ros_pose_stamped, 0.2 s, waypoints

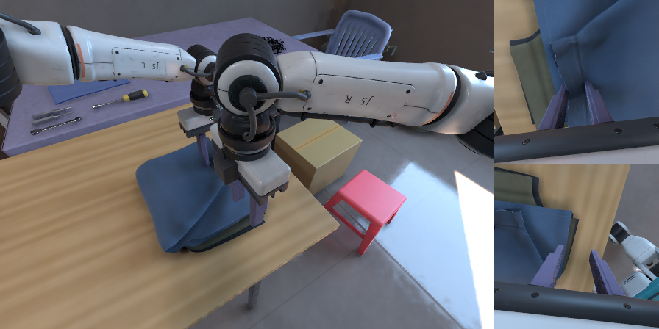R 350 15 136, 0 0 -100, -80 -60 0, 50. L 545 122 53, -4 5 -100, -59 80 6, 33. Base. Head 3 49. Camera 147 4 496, 65 3 -76, 5 -100 0
right_pose: {position: {x: 0.3502, y: 0.0145, z: 0.1364}, orientation: {x: 0.893, y: -0.450, z: 0.002, w: 0.001}}
right_gripper: {position: 0.0502}
left_pose: {position: {x: 0.5447, y: 0.1219, z: 0.0534}, orientation: {x: 0.313, y: -0.949, z: -0.028, w: 0.010}}
left_gripper: {position: 0.0329}
base: {forward: 0.0000, left: 0.0000, turn_left: 0.000}
head: {pan: 0.052, tilt: 0.860}

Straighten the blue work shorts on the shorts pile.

right_pose: {position: {x: 0.3505, y: 0.0147, z: 0.1362}, orientation: {x: 0.893, y: -0.450, z: 0.002, w: 0.001}}
left_gripper: {position: 0.0299}
head: {pan: 0.054, tilt: 0.859}
